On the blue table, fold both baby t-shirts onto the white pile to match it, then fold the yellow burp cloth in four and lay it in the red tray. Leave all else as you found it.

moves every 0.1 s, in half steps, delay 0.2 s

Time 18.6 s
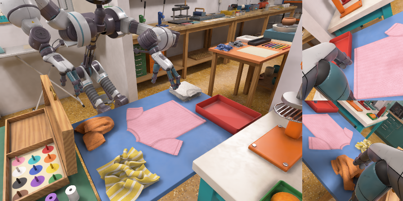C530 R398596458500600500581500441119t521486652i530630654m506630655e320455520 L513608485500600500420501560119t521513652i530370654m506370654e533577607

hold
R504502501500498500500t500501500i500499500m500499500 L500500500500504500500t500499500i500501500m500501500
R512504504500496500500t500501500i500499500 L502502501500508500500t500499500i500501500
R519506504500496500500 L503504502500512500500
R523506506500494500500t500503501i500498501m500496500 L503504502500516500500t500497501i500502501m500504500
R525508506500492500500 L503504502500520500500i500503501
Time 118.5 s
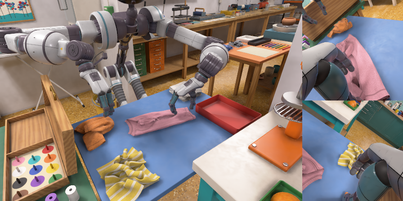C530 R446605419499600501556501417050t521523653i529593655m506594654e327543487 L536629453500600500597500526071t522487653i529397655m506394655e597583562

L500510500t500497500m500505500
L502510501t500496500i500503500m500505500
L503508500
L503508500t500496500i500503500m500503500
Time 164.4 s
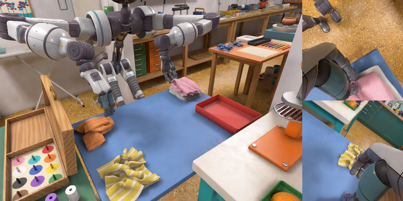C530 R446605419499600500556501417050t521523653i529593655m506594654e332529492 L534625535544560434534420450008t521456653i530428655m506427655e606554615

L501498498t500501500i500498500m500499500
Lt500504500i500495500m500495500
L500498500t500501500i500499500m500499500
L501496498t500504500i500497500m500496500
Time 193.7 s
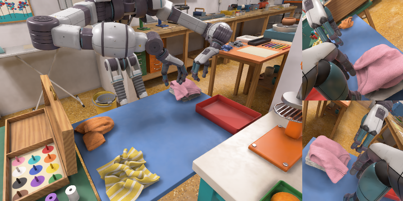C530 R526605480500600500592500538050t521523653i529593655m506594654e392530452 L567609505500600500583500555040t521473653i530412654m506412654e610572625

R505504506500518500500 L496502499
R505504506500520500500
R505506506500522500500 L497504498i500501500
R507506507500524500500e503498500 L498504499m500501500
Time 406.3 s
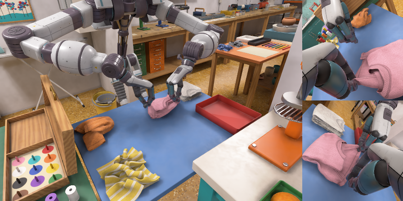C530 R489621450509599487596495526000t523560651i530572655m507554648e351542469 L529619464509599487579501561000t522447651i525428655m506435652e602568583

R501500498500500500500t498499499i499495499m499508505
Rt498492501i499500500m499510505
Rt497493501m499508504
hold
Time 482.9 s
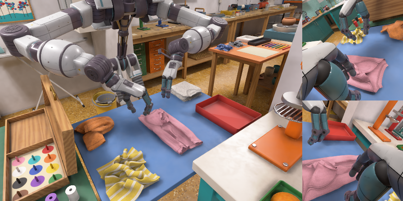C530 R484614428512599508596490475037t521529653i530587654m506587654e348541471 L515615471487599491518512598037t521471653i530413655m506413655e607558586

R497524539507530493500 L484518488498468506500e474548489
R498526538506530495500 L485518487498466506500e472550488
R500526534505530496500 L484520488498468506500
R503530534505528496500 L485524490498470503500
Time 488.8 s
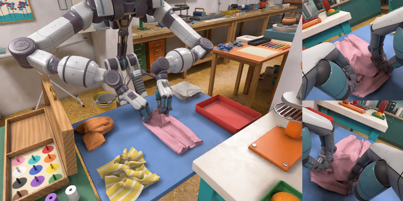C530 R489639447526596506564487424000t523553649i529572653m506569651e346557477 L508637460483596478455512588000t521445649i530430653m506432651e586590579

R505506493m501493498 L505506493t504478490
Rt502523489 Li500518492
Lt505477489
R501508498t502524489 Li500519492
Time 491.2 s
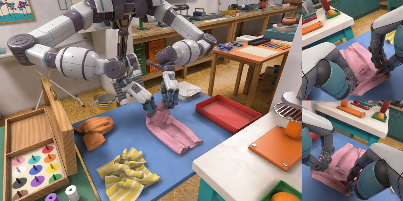C530 R495623438521596516566497425000t522552651i531570654m506568654e352552471 L514621451478597486456503590000t518444649i526434653m505433653e589581572

R521480466508496506500 L523482465507502505500e501472478
R522486469507498505500 L521486466507502505500e499478480
R522490469505498503500 L522492469507502505500e498486482
R522490469505498503500 L522490469505500503500i495516492e497486483
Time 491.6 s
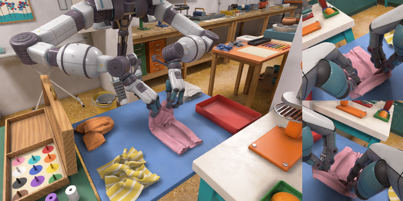C530 R499618431517596522568505427000t522552651i531570654m506568654e359549466 L519617444475596493458496591000t521443649i534437653m506432653e589575567

R519494469 L520494472503500502500e496488485
R516498474503500502500 L516496474502502504500
R512498479503500502500 L514498480503502502500i500519491
R509496487 L508498489502500501500
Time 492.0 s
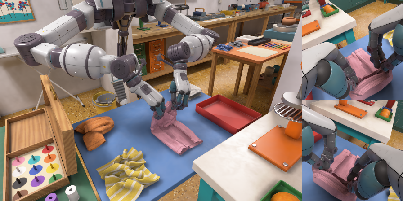C530 R504617425514596525569509428000t522552651i531570654m506568654e366549463 L523615438472596497459491591000t519443649i528434653m505432653e589571563

R503500495 L503500495
hold
R499500502
hold
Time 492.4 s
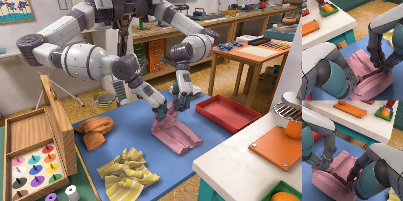C530 R505617423514595527569510428000t522552651i531570654m506568654e369550462 L524615436471596498459490591000t519443649i526434653m505432653e588571561

hold
hold
hold
R506500492502498501500 L505500493502500501500
R512502484503498502500 L512502484503502502500
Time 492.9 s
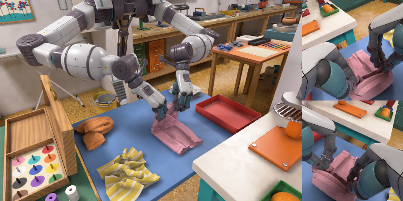C530 R505617423514595526569510428000t522552651i531570654m506568654e369550462 L524615436471596498459490591000t519443649i526434653m505432653e588571561

R517504475505498503500 L517504475505502503500
R520506472505498503500 L518506471505502503500
R520506468505498503500 L520506468505502503500
R521508466505498503500 L522508469507502505500
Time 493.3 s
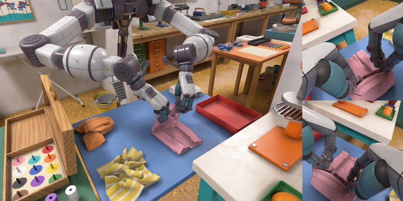C530 R508617419511595529569513429000t522552651i531570654m506568654e373550461 L527615432469595501461487591000t519443649i526434653m505432653e587570560

R523512465507498505500e549500486 L523512467507502505500e485488477
R524516466507498505500t501512495i499489496 L521516466507502505500e481488475
R524520466507498505500t501516494i498487495m501495498 L524522466507502505500e480494473
R523528467508498506500t501515494 L523528467507502505500e477500474
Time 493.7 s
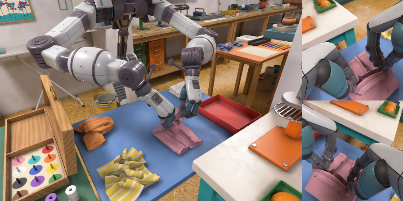C530 R512619412508594534570519431000t522552651i531570654m506568654e382551458 L531617425466594506463481591000t518443649i526434653m505432653e584568555

R520528468507498505500t502516494 L521528471507502505500e474500474
R518526471505498503500t501512496i500489496m500496498 L517524473507502505500e474498474
R515526479504498505500t502516494i500487495m500495498 L515528479505500503500e476502478
R512528484502498504500t502515494 L510528483503500502500e480504483
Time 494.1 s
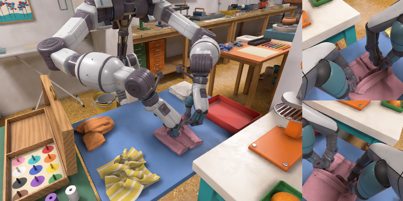C530 R517625406504592539570525434000t522552651i529570654m506568654e393553456 L536622419462592512466474590000t518443649i526434653m505432653e578567549

R510520485502500501500t502516494i499486495 L510522485502500501500
R507520490502500501500t501511496i499490496m500496498 L507520490
R505512493 L503512495500500500500
hold
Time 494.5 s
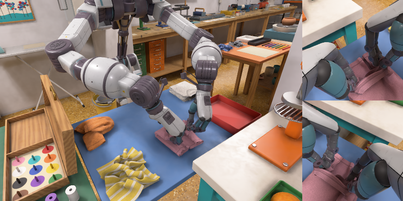C530 R519630402501591542570529435000t522552652i530570654m506568654e401556455 L538628415461591515467471590000t518443649i526434653m505432653e574567545

Ri500489496
R499498502
hold
hold
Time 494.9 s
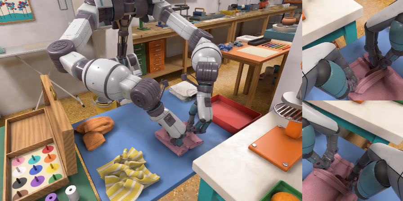C530 R519631402501591542570529435000t522552652i530570654m506568654e403556455 L538629415461591515467471590000t518443649i526434653m505432653e573568544

hold
R502500497497500498500t501510497i499490497m501497499 L502500497497498498500t507478490i502519492m501509496
R503498495493502495500t500503498i499494498m500499499 L505498493492498497500t505490496i502511495m501505498
R503496495493504493500t499495501i499500500m500503501 L506498492491498496500t504506502i503500499m501498500
R502496497493504493500t499493502i499501500 L505496493491498496500t503511504i503496501m501497501
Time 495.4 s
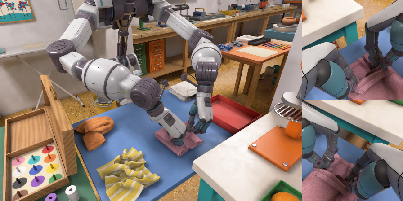C530 R520631401502591540571527435000t522552652i530570655m506568654e402557455 L539629414462591513466473590000t518444649i526434654m505432653e573568544

R501498498493502493500t499490502i500505500m500507501 L502496497491496496500t503516504i502492501m501493501
R501498498492502494500t500493501i500503500m500503500 L502498497491496496500t502512503i501495501m500496501
R500498500492504494500t500494500i500505500m500504500 L501498498492498494500t500508501i501494501m500495501
R499498502492504494500t500499500i500501500m501500500 L500498500492498494500t500501500i500499500m500499500
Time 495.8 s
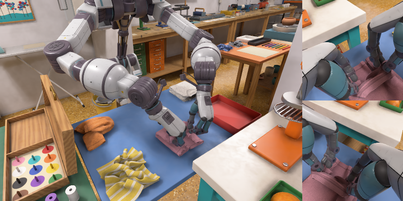C530 R520630400508593535570520432009t521544654i530572654m506573655e399557456 L540628413464593506463480591008t521456653i530428654m506427654e575569546

R499496502492504494500t500497500i500504500m500503500 L498498503490496493500t500502500i500496500m500496500
R498494503490502493500t500499500i500501500m500501500 L498496503491496496500t500499500i500499500m500500499
R498494506490502493500t500496500i500504500m500505500 L497494505491498496500t500503500i500496500m500496500
R497496505492504494500t500499500i500501500m500501500 L497494505492498494500t500501500i500499500m500499500
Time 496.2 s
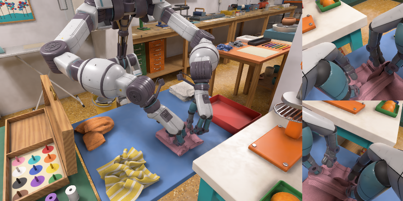C530 R521629400513595529569513429015t521540654i530576654m506576655e395557457 L540628413468595499460488591015t522460654i530425654m506424655e577570549

R497496505492504494500t500496500i500504500m500504500 L495496504492496494500t500505500i500496500m500496500
R495496507492502494500t500499500i500501500m500501500 L495494504492496494500t500501500i500499500m500499500
R494496508492502494500t500496500i500504500m500504500 L494494505492498494500t500504500i500496500m500496500
R495494507492504494500t500499500i500501500m500501500 L494494508492498494500t500501500i500499500m500499500e511502512
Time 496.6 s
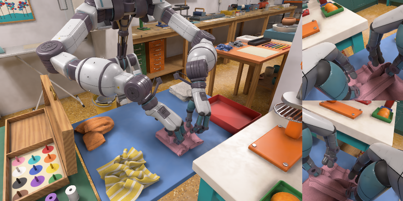C530 R520628401517596522568505427021t521537653i530579654m506579655e390558458 L539626413472596492458495591021t521463654i530421654m506421654e579572552

R494496508492504494500t500496500i500504500m500504500 L494498508492496494500t500504500i500496500m500496500e510504514
R494498508492502494500t501494500i500506500m500506500 L494500508492496494500t500507500i500494500m500494500e508508513
R493500510492502494500t501493500i500507500m500507500e477498505 L493500510492498494500t500508500i500493500m500493500e505510513
R492500511492504494500t501500500i500500501m500500499 L490498510492498494500t500500499i499500500m500501500
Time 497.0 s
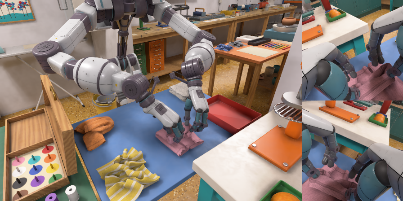C530 R519627403522596516566497425028t521534653i530582654m506582655e385558459 L538625414477596486456503590027t521466654i530418654m506418654e581573555

R491498513492504494500t500499500i500501500m500501500 L489496512492496494500t500501500i500499500m500499500
R490500515492502494500t500498500i500502500m500502500 L488500516492496494500t500502500i500498500m500498500
R488500516492502494500 L488500516492498494500
R490500517492504494500t500499500i500501500m500501500 L490500515492498494500t500501500i500499500m500499500
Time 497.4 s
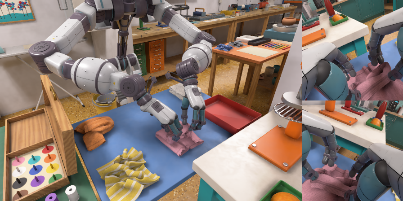C530 R518627405526596509564490424035t522530653i530586655m506586654e380558461 L536625417481596479454510588035t521470653i530415654m506415655e581575558

R490500515490504493500t500498500i500501500m500501500 L488500514490498493500t500502500i500498500m500499500
R491502513492502494500 L489502512492498494500i500499500m500499500
R492510511495502497500 L492510511495498497500
R496518509 L494516508
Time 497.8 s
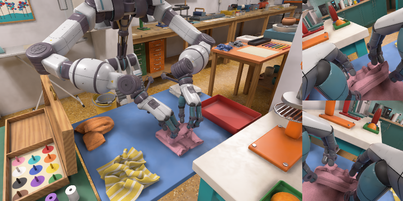C530 R516627408531595502562482424040t521528653i530588655m506588654e374561463 L534625420486595472453518587040t521472653i530412655m506412655e582579561

R497516505 L497514505
hold
hold
hold
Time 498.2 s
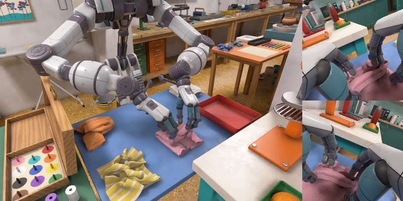C530 R515629409532595501561480424042t521527653i530589655m506589654e372563465 L533627421487595471453520586042t521473653i530411655m506411655e582582563

hold
R506500492 L505500493e502490494
R512498484502498501500 L510500485
R516498477 L515500479502500501500
R519500477500498503500 L513500478503502502500
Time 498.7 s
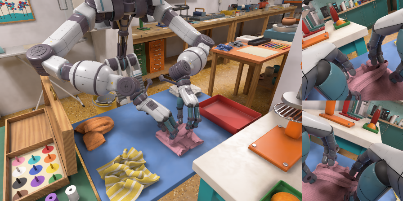C530 R515629408532595501561480424042t521527653i530589655m506589654e373563465 L534627420487595471453520586042t521473653i530411655m506411655e582581563

R517502475500500503500 L516498474503502500500
R517498473500500503500e529490486 L516498474503500500500
R518502474 L517500475
R520498472 L518500474
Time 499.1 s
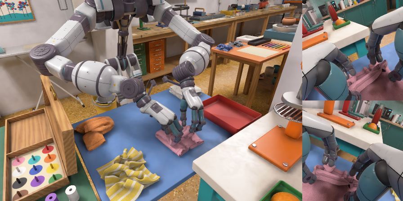C530 R519629404530595502562482424042t521527653i530589655m506589654e378562463 L537627416487595473454518587042t521473653i530411655m506411655e581578559

R517502473502500501500 L520500472
R520500472 L518500471e494486481
R518498471 L520498472
R518500474 L518500474
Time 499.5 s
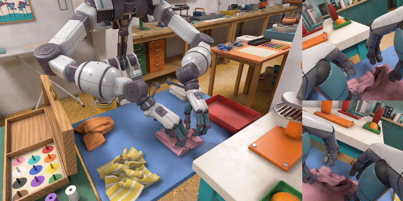C530 R523629397529596503563483424042t521527653i530589655m506589654e384561460 L541627409486596474453517587042t521473653i530411655m506411655e579577556

R517498475 L517498475
R515496476 L516496477
R513494478 L515496479500500500500
R514496480e519492494 L511496481
